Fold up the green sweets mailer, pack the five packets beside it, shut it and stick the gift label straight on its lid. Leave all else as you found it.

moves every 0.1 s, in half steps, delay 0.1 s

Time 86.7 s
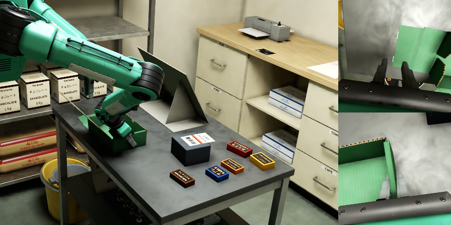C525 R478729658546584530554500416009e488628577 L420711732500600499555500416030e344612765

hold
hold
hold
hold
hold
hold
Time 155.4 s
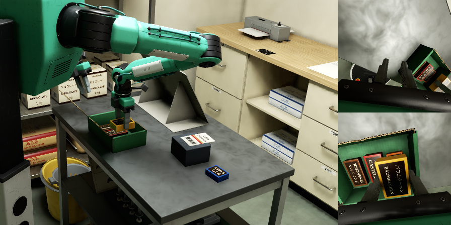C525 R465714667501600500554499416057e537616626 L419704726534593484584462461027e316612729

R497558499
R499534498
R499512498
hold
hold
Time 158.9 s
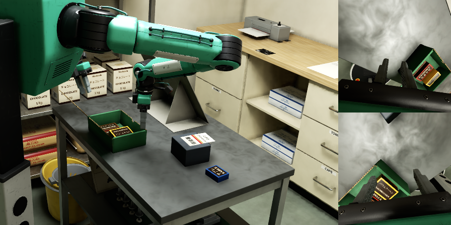C525 R490701652500600501491501400079e549607593 L419704725534593484584463461027e316612729

R607494437498578501500e502474377
R608504437499562498500e494478391
R613516433499542498500e489478399
R615524432500528500500e486478413
R614530434500524500500
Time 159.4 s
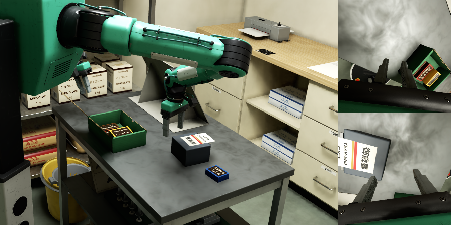C525 R518702636500600500436500423079e549601561 L419704726534593484584462461027e316612729

R614532434499522498500
R614532434499522498500
R615532432500522500500
R607528437502520499500
R566518460
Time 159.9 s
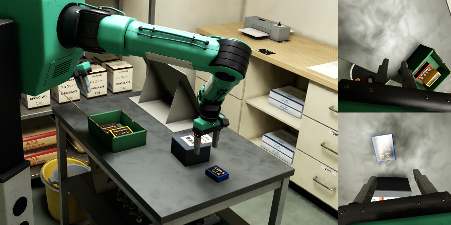C525 R549710618500600500421500438079e545597546 L419704726534593484584463461027e316612729

R524504484499504498500
hold
hold
hold
hold
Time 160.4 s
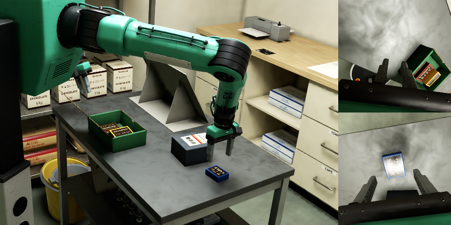C525 R558713613500600500418500443079e544597544 L419704726534593484584463461027e316612729

hold
R496498500
hold
hold
hold
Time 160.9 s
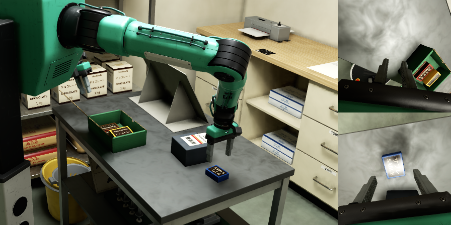C525 R557713613500600500418500442079e544597544 L419704726534593484584463461027e316612729

R497526499500498500500
R499552498500496500500
R499562498500496500500
R499554498
R497548499502498499500e510516537
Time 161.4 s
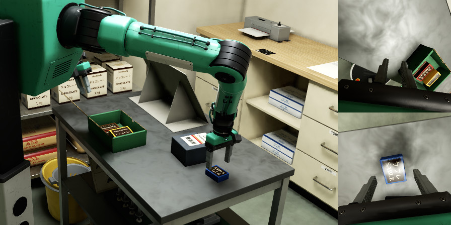C525 R558721613500600500419500441079e546600549 L419704726534593484584463461027e316612729

R497542499
R498524501
hold
hold
hold
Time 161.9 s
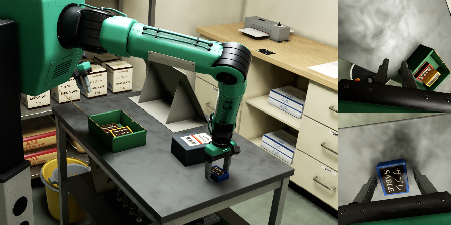C525 R558730613500600500420500440079e547603555 L419704726534593484584463461027e316613729

hold
hold
R500496500
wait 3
R497498499500500500497
R497498499500500500497
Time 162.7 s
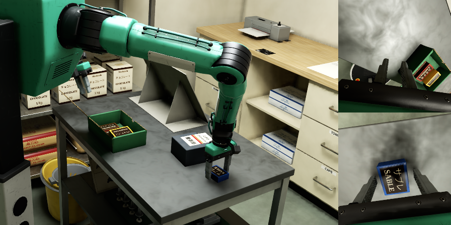C525 R558730613500600500420500440079e547603555 L419704726534593484584463461027e316613729

R497498499500500500497
hold
R497496499499500498497
hold
R497496499500500500497
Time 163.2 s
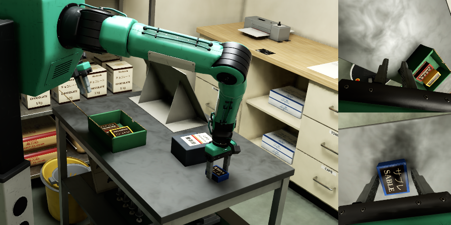C525 R558730613500600500420500440070e547603555 L419704726534593484584463461027e316613729

R497498499
R498498501500500500497
hold
R497498499500500500497
hold
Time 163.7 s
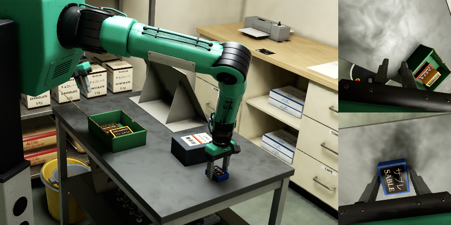C525 R558730613500600500420500440061e547603555 L419704726534593484584463461027e316613729

R497498499500500500497
hold
R497496499500500500497
hold
R497498499500500500497
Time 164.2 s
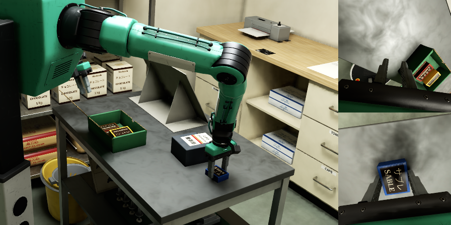C525 R558730613500600500420500440055e547603555 L419704726534593484584463461027e316613729

hold
R497498499500500500497
R497498499500500500497
R497498499500500500497
R497498499499500498497
R497498499500500500497
R497498499500500500497
R498498501500500500497
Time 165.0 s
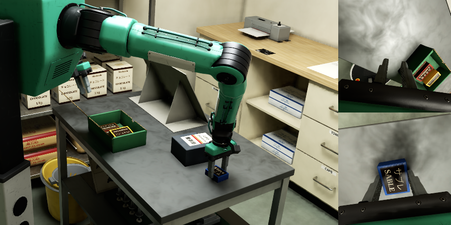C525 R558730613500600500420500440054e547603555 L419704726534593484584463461027e316613729

R497478499500500500497
R497442499500500500497
R496416501501500497497
R487410505501500497497
R463420516500496500497
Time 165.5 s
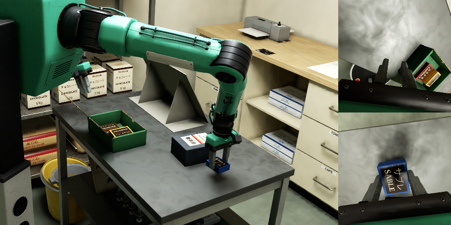C525 R557718613501600500420501440054e546599549 L419704726534593484584463461027e316613729

R433432537498486501497
R407444553500480500497
R395450560500480500497
R388452560500480500497
R389452562500480500497e518508557
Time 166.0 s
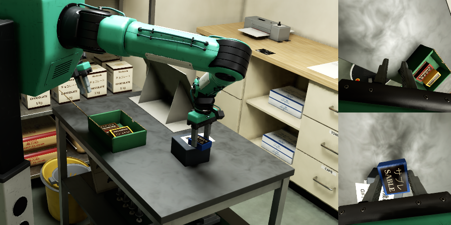C525 R538703625501600500429500430054e545597546 L419704726534593484584463461027e316613729

R388456560500480500497e520506574
R390462564501480502497
R393476567500472500497
R393492572498458501497
R396510575498448501497e505528642
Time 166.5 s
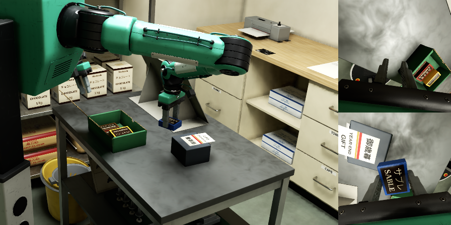C525 R510694642501600500446501416054e550600565 L419704726534593484584463461027e316612729

R397520578501444502497e493530648
R398524580502444499500e482532648
R398526580500446500500e470532649
R396526581500446500500
R396524581501444502500
